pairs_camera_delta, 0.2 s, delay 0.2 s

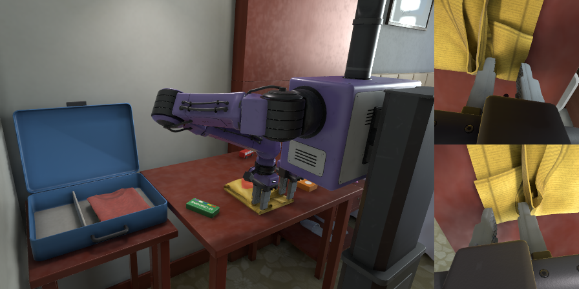R 259 182 1043, -7 93 36, -56 -33 76, 28. L 148 203 966, -7 93 36, 56 33 -76, 28. Base. Camera 587, 4 -95 -32

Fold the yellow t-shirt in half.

R: position x=+1 y=+1 z=-1 rotation rx=-0.9 ry=+0.2 rz=-0.5 | L: position x=+1 y=+1 z=-1 rotation rx=-0.9 ry=+0.1 rz=-0.5 | base forward=+0 left=+0 turn_left=+0.0
